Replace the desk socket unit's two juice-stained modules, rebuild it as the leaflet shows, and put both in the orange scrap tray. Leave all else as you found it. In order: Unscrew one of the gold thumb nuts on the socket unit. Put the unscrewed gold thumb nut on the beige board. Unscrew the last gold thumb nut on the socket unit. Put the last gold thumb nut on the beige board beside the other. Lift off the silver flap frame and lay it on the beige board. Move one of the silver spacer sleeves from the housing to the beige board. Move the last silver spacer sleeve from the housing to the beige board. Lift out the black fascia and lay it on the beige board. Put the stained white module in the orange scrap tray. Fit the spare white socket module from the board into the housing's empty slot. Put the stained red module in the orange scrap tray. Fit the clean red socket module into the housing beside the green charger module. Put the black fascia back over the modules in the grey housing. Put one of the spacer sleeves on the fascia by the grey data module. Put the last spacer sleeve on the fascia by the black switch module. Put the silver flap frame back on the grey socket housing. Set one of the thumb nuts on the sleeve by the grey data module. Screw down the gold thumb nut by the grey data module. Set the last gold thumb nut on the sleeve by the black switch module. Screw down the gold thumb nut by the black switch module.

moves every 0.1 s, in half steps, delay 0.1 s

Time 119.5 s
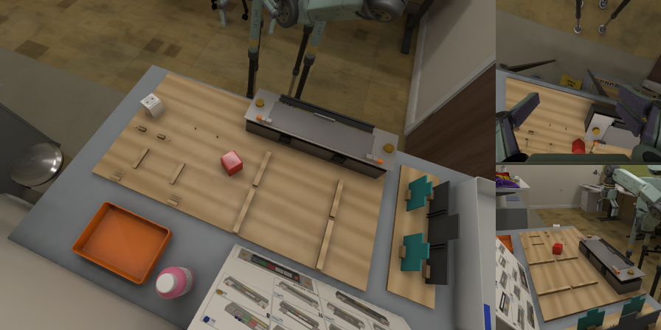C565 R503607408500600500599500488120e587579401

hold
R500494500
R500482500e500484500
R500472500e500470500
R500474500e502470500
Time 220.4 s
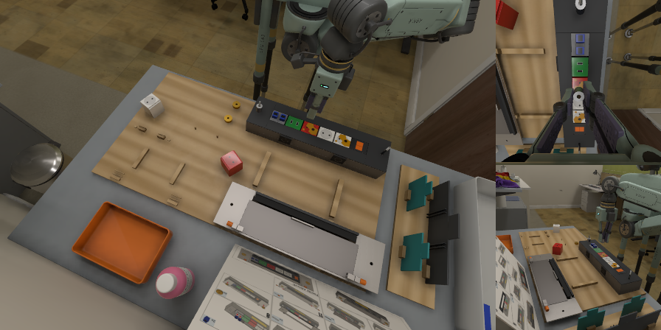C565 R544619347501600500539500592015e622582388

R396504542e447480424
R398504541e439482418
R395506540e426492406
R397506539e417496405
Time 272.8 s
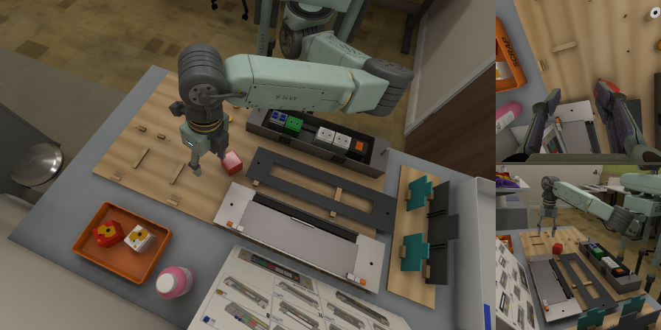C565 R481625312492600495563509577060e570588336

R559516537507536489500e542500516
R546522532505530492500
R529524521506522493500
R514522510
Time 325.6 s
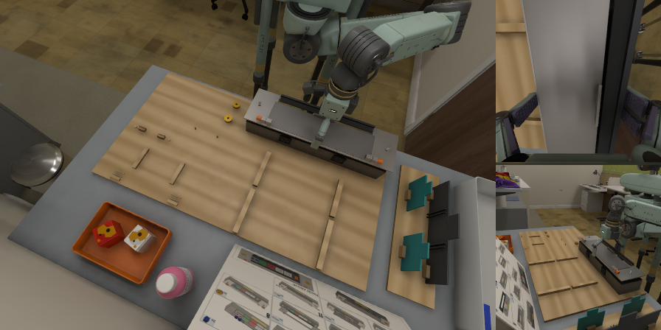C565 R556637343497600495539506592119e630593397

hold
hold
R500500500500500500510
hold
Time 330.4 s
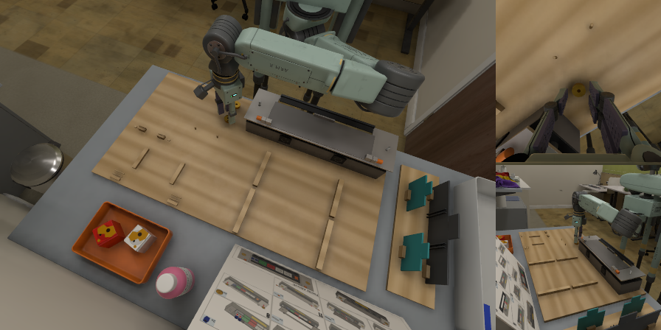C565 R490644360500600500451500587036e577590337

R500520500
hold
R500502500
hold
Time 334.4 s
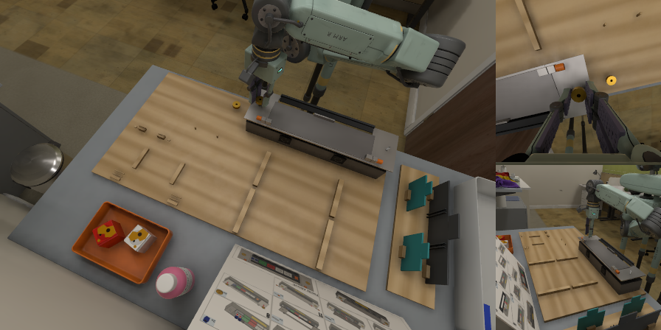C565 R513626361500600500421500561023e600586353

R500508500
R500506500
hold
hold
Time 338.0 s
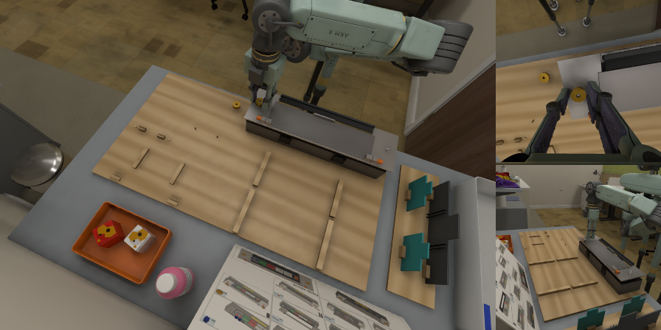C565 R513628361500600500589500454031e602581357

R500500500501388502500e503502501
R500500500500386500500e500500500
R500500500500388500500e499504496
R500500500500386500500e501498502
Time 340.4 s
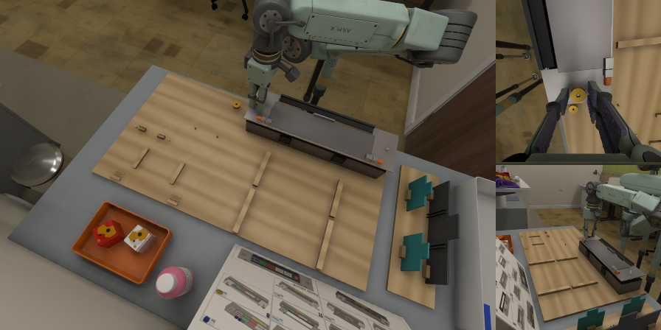C565 R513628361500600500453500412031e603578361

R500500500500500500489
hold
hold
hold
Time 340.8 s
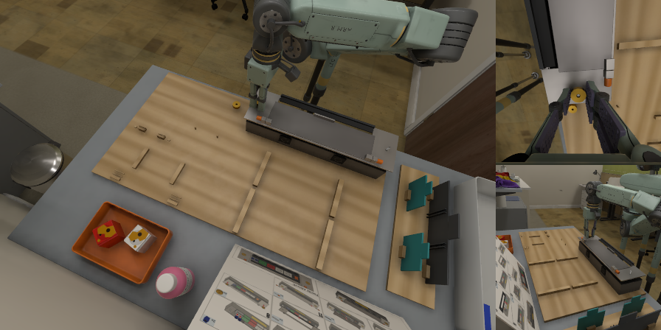C565 R513628361500600500454500411024e603578361

R499500498500508500500
R499500498500548500500e494536466
R499500498500590500500
R499500498500610500500
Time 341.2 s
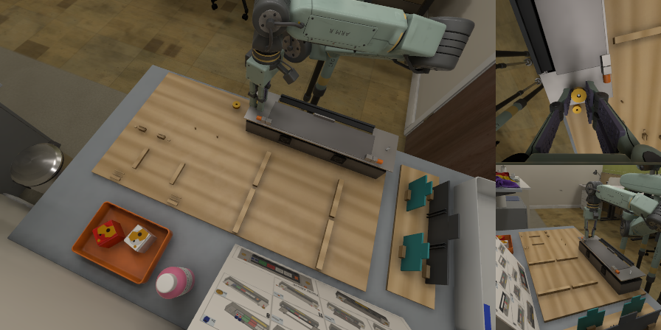C565 R513628361500600500435501424023e602580358

R497500499500614500500e484552459
R497500499501614502500e494522485
R498500501501616502500e498510494
R498500501500616500500e502500499
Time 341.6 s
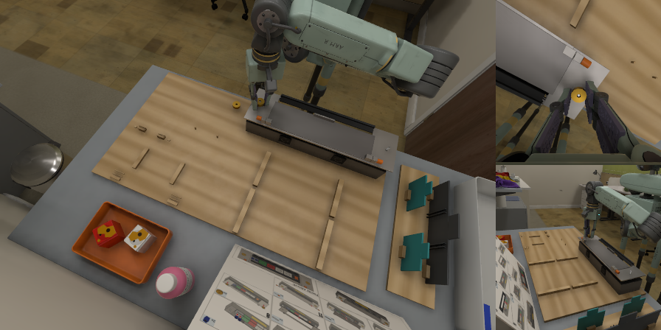C565 R513628361500600500400500496023e599591350

R498500501500616500500e501496502
R500500500500616500500e499504498
R500500500500616500500e499504498
R500500500500614500500e503498503
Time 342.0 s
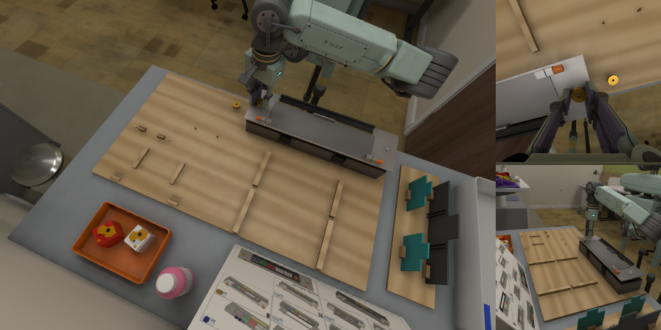C565 R513628361500600500430500572023e599591350

R501500502500616500500e501498502
R501500502500616500500e497502499
R501500502500616500500e500500500
R501500502500616500500e502494506
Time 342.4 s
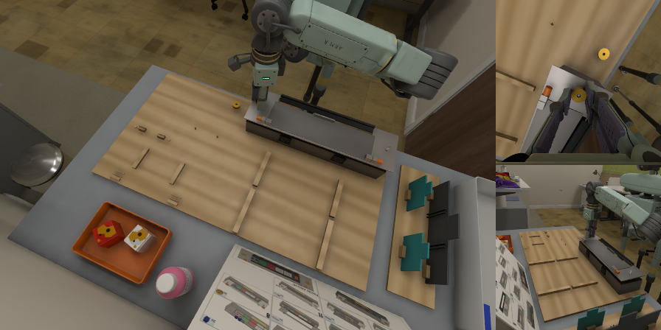C565 R513628361500600500506500600023e599591350

R500500500500616500500e498500501
R500500500499614498500e500498500
R502500499499614498500e498506494
R502500499500616500500e499504498
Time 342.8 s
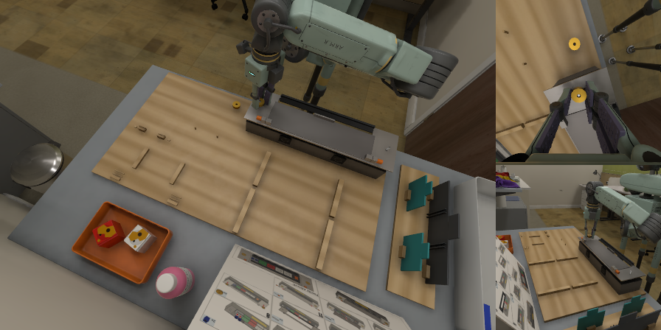C565 R513628361500600500578500562023e599591350

R502500499500614500500e499498503
R502500499500616500500e501498502
R502500499499616498500e499502498
R502500499499616498500e500498500
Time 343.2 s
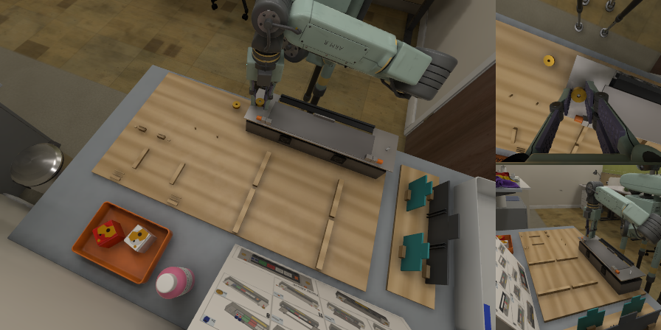C565 R513628361500600500599501484023e599592350

R501500497498614501500e502494506
R501500497498616501500e501498502
R501500497500616500500e492518486
R499500498499614498500
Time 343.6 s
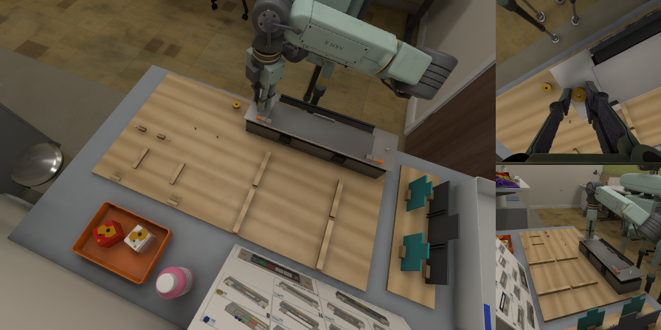C565 R513628361500600500555501417023e600592350

R499500498498608501510e469560458
R499500498498568501508
R500500500500528500500
hold
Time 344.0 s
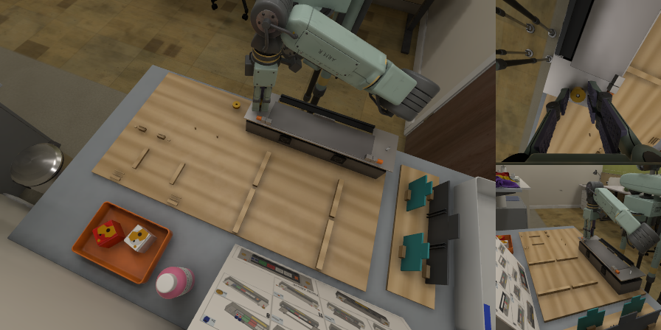C565 R513628361500600500496500400031e595601343

R500500500
hold
hold
R500500500500454500500
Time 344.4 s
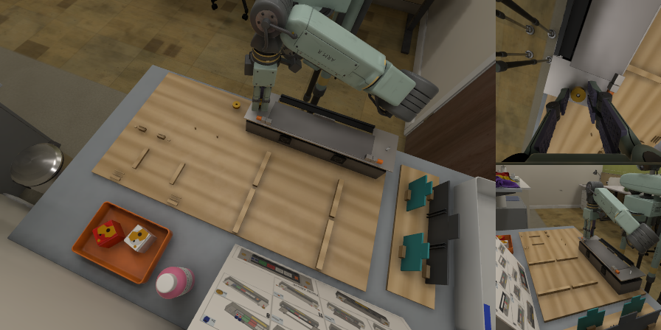C565 R513628361500600500496500400031e595602343

R500500500500408500500e528440541
R500500500500386500500
R500500500500386500500e531424559
R500500500501388502500
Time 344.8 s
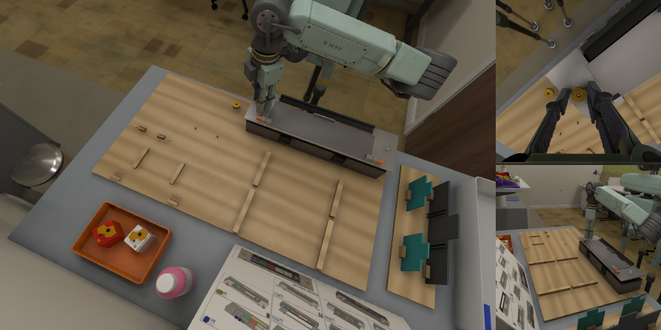C565 R513628361500600500555500417031e599592349

R500498500501386502500e516450543
R500498500500388500500e505484513
R500500500500386500500e499502498
R500502500500386500500e502502499
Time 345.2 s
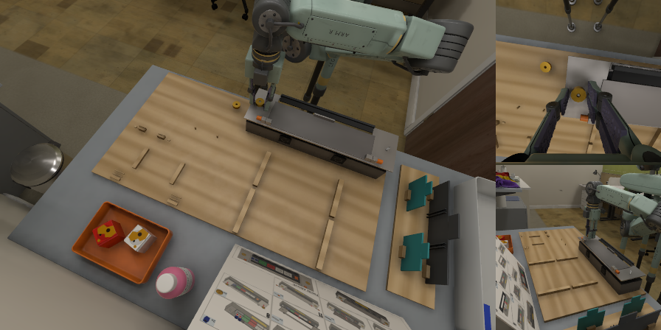C565 R513628361500600500599500484031e602581358

R500500500500386500500e503498501
R500500500500386500500e501504497
R500500500500386500500e501496504
R500500500500386500500e501498502
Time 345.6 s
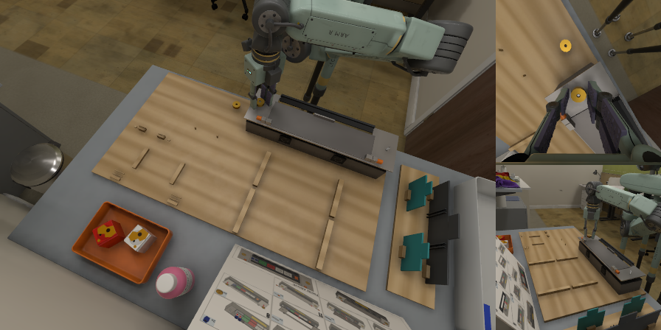C565 R513628361500600500579500562031e602582358

R500500500500384500500e502502499
R500500500500384500500e500508494
R500500500500386500500e500500500
R500500500500386500500e501498502
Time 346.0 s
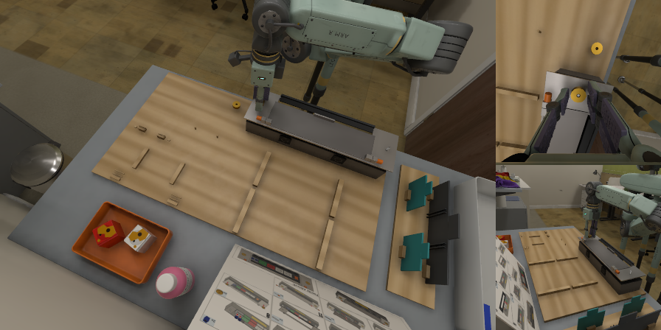C565 R513628361500600500506500600031e602582358

R500500500500388500500e500500500
R500500500500384500500e500504496
R500500500500384500500e500500500
R500500500500386500500e501498502
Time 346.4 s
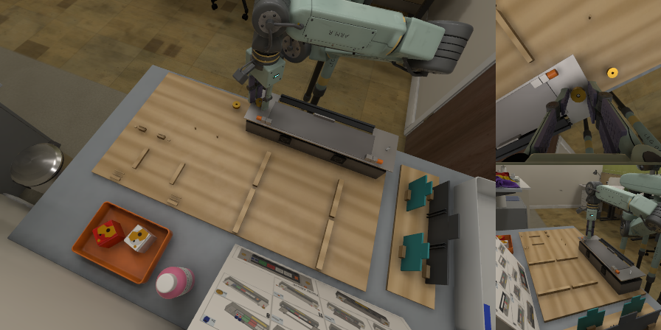C565 R513628361500600500432500573031e602582357

R500500500500384500500e499502498
R500500500500386500500e498508494
R500500500500386500500e501498502
R500500500500386500500e502494506
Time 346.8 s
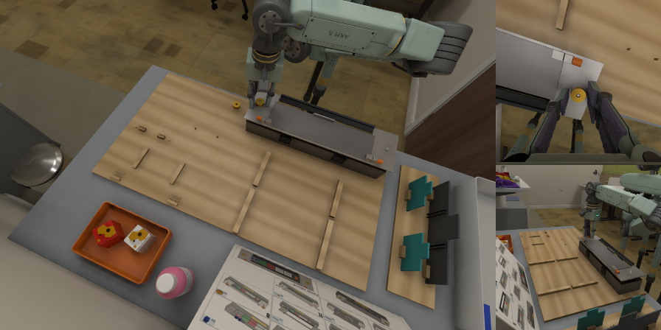C565 R513628361500600500400500499031e602582357

R500500500500384500500e500492506
R500500500500386500500e501496504
R500500500500394500500e503478518
R500500500500432500500
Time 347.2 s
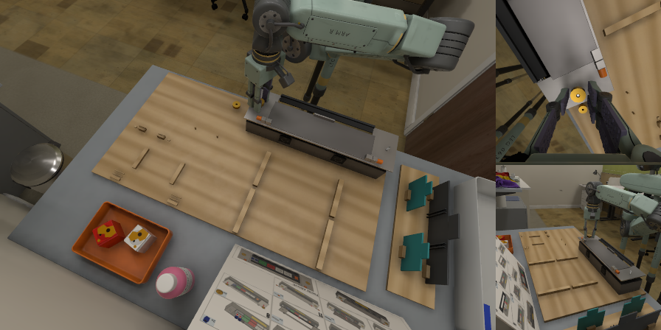C565 R513628361500600500433500425031e602581359

R500500500500474500500
hold
R500500500500500500489
hold
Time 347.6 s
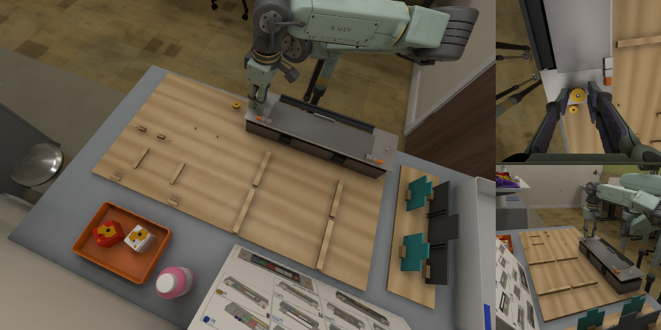C565 R513628361500600500450500413031e603577361

hold
hold
R499500498500508500500
R499500498500548500500
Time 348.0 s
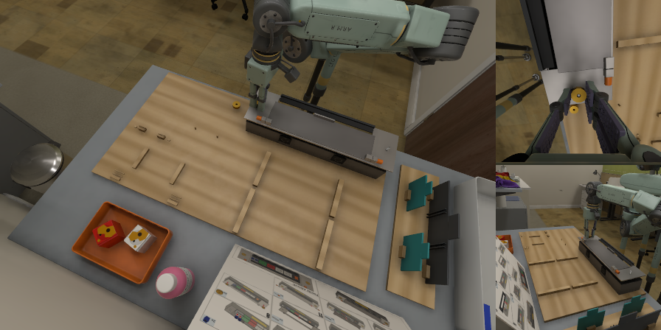C565 R513628361500600500449500414023e603577361

R499500498500590500500e490564446
R499500498500610500500
R499500498500616500500e482562451
R499500498500616500500e491528478
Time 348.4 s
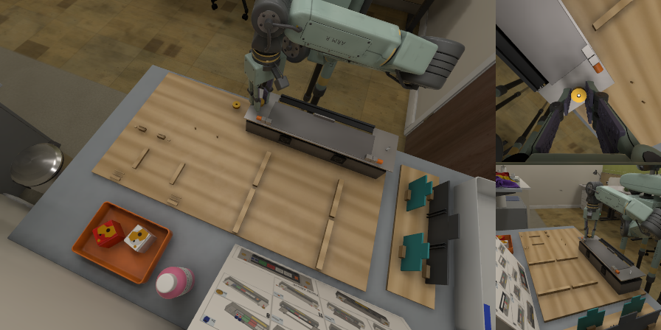C565 R513628361500600500409500459023e601587353

R499500498500616500500e496514489
R498500501500616500500e499504496
R498500501500616500500e501498502
R498500501500616500500e500500500
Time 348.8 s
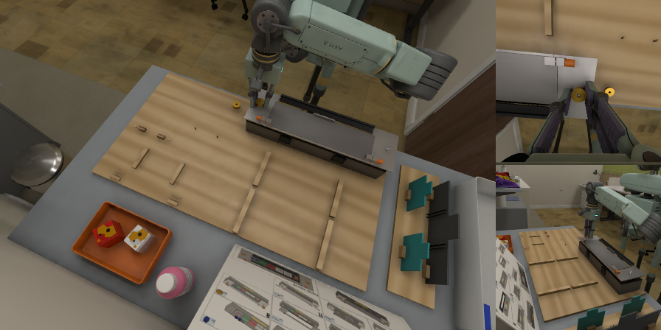C565 R513628361500600500409501541023e599592349

R500500500500614500500e499504498
R500500500500618500500e503498503
R500500500500616500500e504494505
R500500500500612500500e498500501
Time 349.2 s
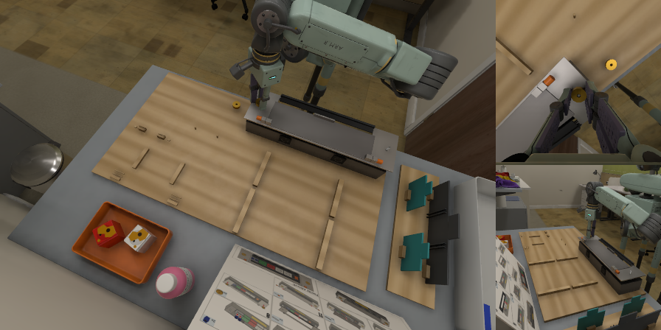C565 R513628361500600499469501595023e599591350

R500500500500614500500e500502500
R500500500500614500500e501496504
R501500502500614500500e499504498
R501500502500614500500e495504498
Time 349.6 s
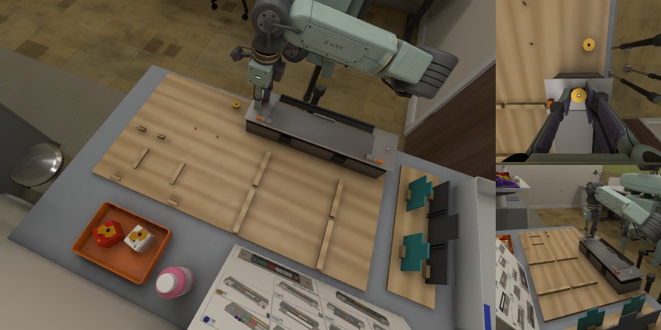C565 R513628361500600500549501587023e600591350

R500500500499616498500e501496502
R500500500499616498500e501494502
R502500499500614500500e500502500
R502500499502614499500e500500500
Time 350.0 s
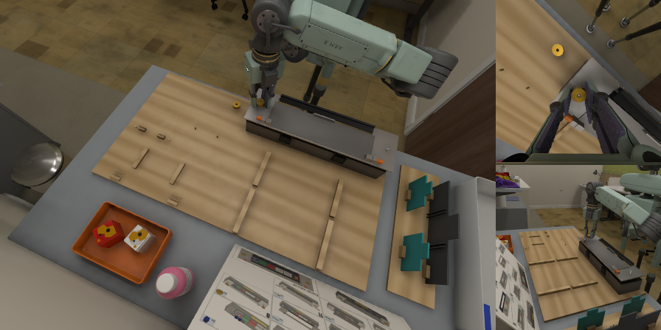C565 R513629361499600500599501512023e600592350

R502500499499616498500e501494504
R502500499499614498500e499500498
R502500499500616500500e500500500
R502500499500616500500e499506496
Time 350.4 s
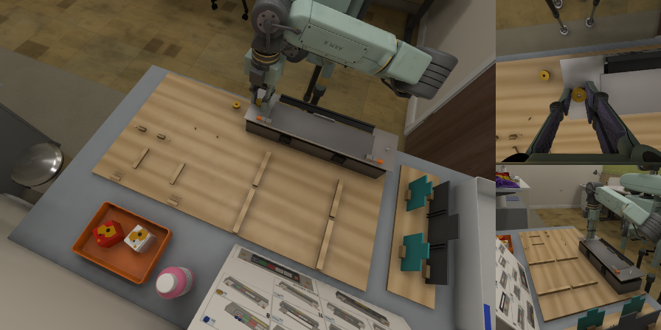C565 R513629361500600500581500442023e600591350

R502500499498614501500e495514491
R501500497499616498500e483536472
R501500497499606498508
R499500498500570500500
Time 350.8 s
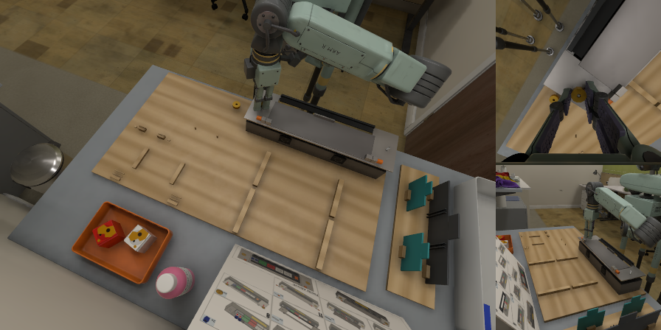C565 R513629361500600501513501401023e598595347

R499500498498528501500
R500498500
R501498502500500500500
R500500500
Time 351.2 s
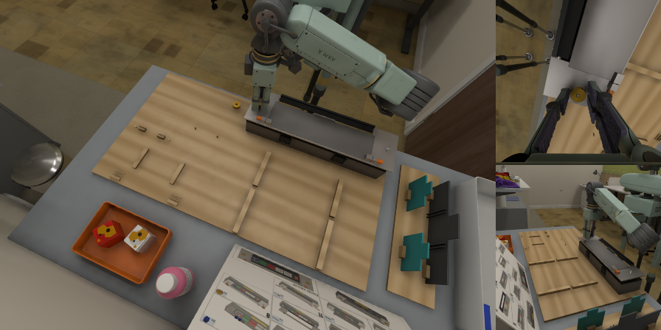C565 R513628361500600500491500400031e595601343

hold
hold
hold
R500500500500456500500e517466521
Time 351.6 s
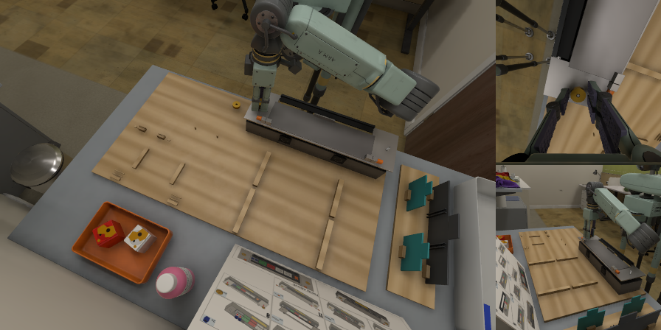C565 R513628361500600500492500400031e595601343

R500500500500412500500
R501500502500392500500e531424554
R500500500500394500500
R499500498500392500500e522428558
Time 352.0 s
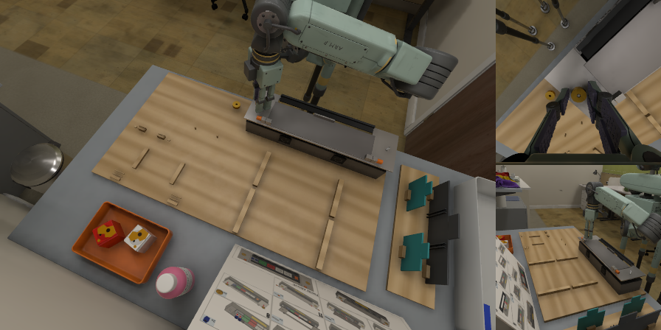C565 R513629361500600500549500413031e599591350

R500498500501394502500e514458537
R500498500501394502500e507490512
R500500500500394500500e502502499
R500500500500394500500e499504496
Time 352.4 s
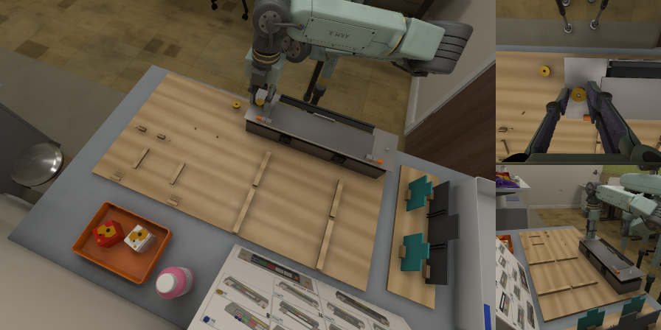C565 R513628361500600500596500472031e602582357

R500500500500392500500e501498502
R500500500500394500500e500500500
R500500500500394500500e501498502
R500500500500392500500e502500499
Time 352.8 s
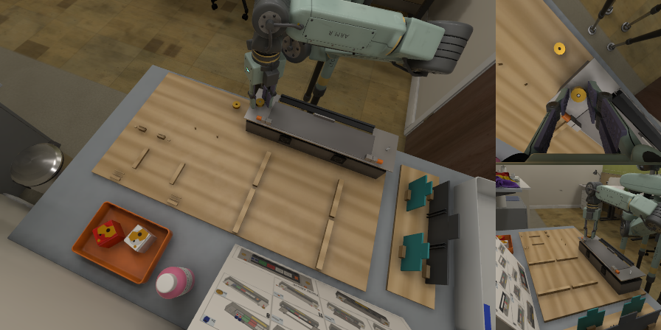C565 R513628361500600500588500547031e602582358

R502500499500390500500e501504497
R500500500500390500500e500500500
R500500500500392500500e499504498
R500500500500392500500e501498502
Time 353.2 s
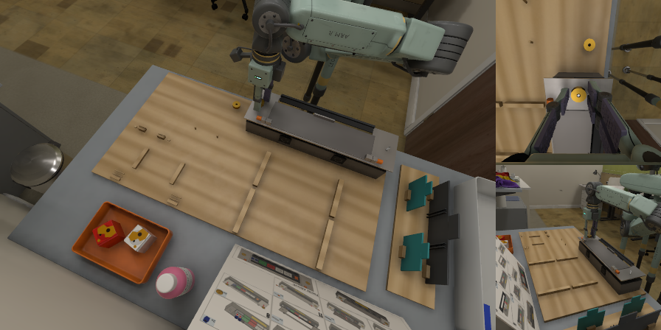C565 R513628361500600500529500596031e602582357

R500500500500394500500e500500500
R500500500500392500500e501498502
R500500500500392500500e500500500
R500500500500392500500e499504496
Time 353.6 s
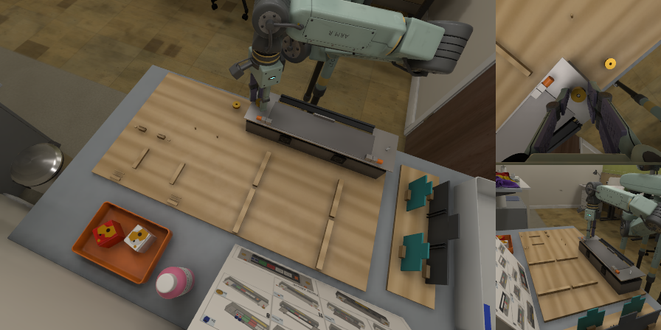C565 R513628361500600500453500588031e602582358

R500500500500394500500e499502498
R500500500500390500500e499504496
R500500500500392500500e501496502
R500500500500394500500e503492507
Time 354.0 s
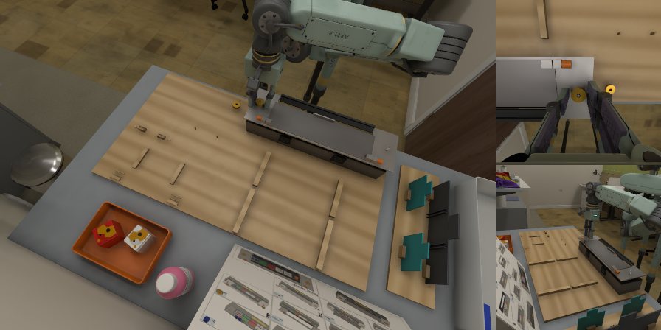C565 R513628361500600500405500530031e602582357

R500500500500392500500e500494506
R500500500500392500500e499504498
R500500500500392500500e499502498
R500500500500394500500e503484514
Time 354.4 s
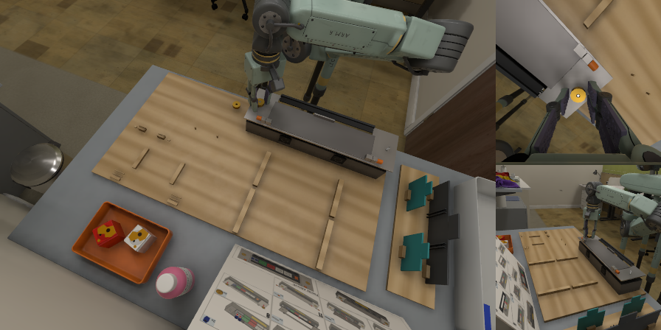C565 R513628361500600500411500454031e602581358

R501500502500400500500e505472524
R500500500500436500500
hold
Re499504498
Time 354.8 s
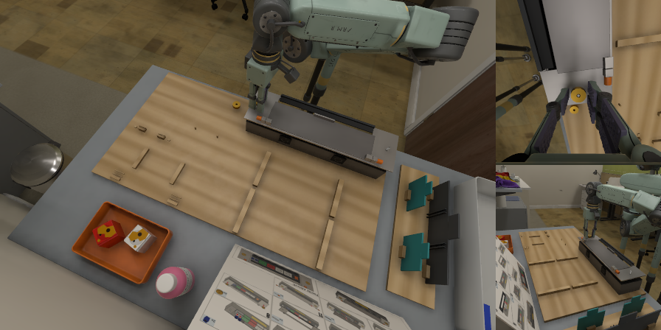C565 R513629361500600500450500413031e603577361

R500500500500500500489
hold
hold
hold
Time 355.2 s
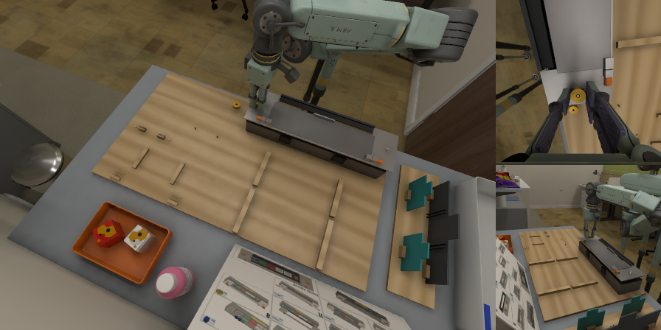C565 R513629361500600500451500413024e603578361

R500500500500508500500
R500500500500546500500
R500500500500590500500e488562447
R500500500500610500500
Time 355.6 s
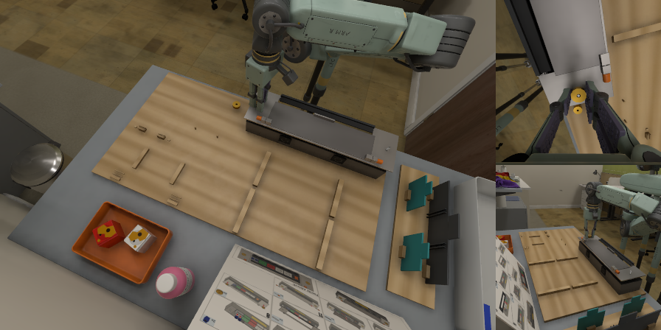C565 R513629361500600500433500426023e602580359

R500500500500614500500e482558453
R500500500500616500500e492528479
R500500500500614500500e500502500
R500500500500614500500e497502499
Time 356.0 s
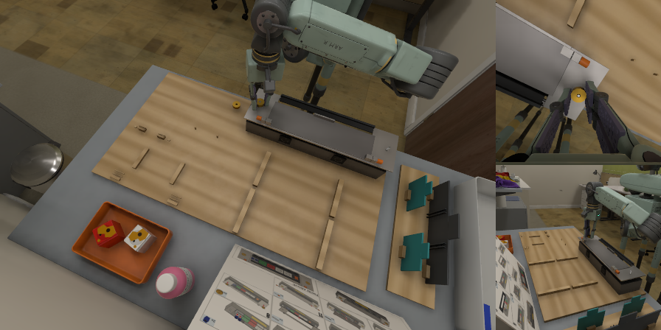C565 R513629361500600500401500511023e600591350

R500500500500614500500e499504496
R500500500500616500500e501498502
R500500500500614500500e501498502
R500500500500614500500e500502500
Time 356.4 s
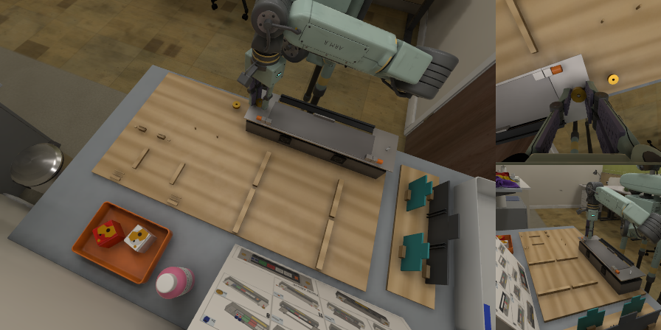C565 R513629361500600500432500574023e600591350

R500500500500616500500e500500500
R500500500500616500500e497502499
R500500500500616500500e498500501
R500500500499614498500e501494504
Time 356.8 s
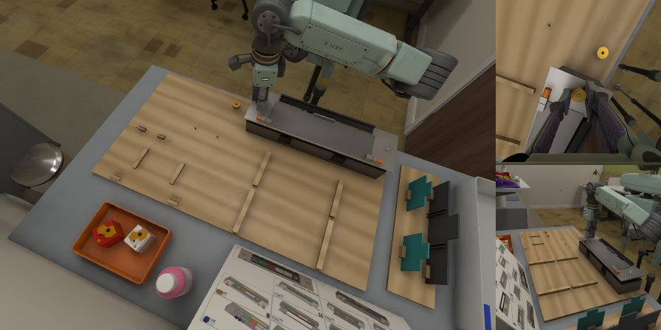C565 R513629361500600500509500600023e600592350

R500500500499616498500e497500497
R500500500500614500500e499504496
R500500500500614500500e503498501
R500500500500616500500e501498502
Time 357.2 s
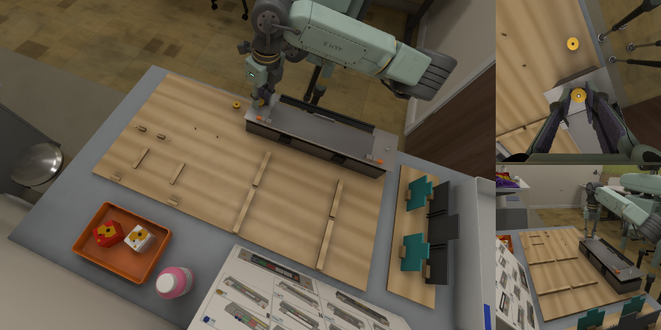C565 R513629361500600500580500560023e599592349

R500500500500616500500e500502500
R500500500500616500500e501498502
R500500500500616500500e501494504
R502500499500616500500e500500500
